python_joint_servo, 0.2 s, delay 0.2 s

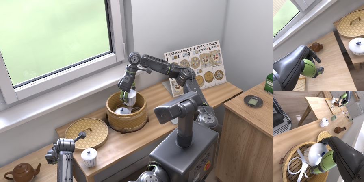R joints 106 41 -83 74 117 -92 -60, 519 -207 224, 14 -18 -97, -11 98 -19, 73, tips 15 0 125, 24 89 126, 6 88 125, -10 42 56, -22 42 51. L joints 115 75 -93 115 81 -77 41, 460 329 191, 0 0 -100, -100 1 0, 7, tips 15 -31 124, 15 -62 126, 7 -44 74, -10 -40 66, -21 -39 59. Torso joints 309. Base. Camera -427 759 1263, 54 -59 -60, -76 -65 -5
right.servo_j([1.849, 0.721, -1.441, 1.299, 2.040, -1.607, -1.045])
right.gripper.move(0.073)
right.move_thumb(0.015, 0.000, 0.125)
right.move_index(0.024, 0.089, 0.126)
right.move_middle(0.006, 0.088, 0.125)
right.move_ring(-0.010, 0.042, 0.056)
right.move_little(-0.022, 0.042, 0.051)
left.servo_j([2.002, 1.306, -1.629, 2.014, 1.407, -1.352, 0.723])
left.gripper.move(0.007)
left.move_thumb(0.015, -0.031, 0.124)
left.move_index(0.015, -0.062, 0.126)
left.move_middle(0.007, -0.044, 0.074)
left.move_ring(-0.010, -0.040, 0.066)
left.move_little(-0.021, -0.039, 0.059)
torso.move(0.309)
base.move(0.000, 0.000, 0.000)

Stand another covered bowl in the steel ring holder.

right.servo_j([1.810, 0.688, -1.430, 1.035, 2.069, -1.861, -1.653])
right.gripper.move(0.058)
right.move_thumb(0.016, 0.033, 0.125)
right.move_index(0.023, 0.070, 0.125)
right.move_middle(0.006, 0.068, 0.121)
left.servo_j([2.004, 1.306, -1.628, 2.014, 1.408, -1.354, 0.723])
left.move_index(0.015, -0.062, 0.125)
left.move_ring(-0.010, -0.040, 0.065)
left.move_little(-0.022, -0.039, 0.059)
